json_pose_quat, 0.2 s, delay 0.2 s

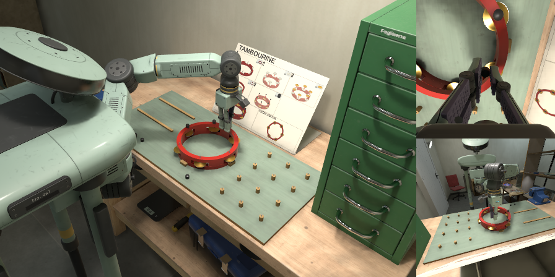R 711 -9 100, 0 1 -100, 100 1 0, 12. Base. Camera -160 -754 929, 57 55 -62, 70 -71 1
{"arm": {"position": [0.711, -0.009, 0.100], "rotation": [0.003, -0.704, -0.710, -0.001], "gripper": 0.012}, "base": [0.000, 0.000, 0.000]}

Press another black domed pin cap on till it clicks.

{"arm": {"position": [0.729, -0.033, 0.091], "rotation": [-0.001, -0.704, -0.710, -0.003], "gripper": 0.000}}
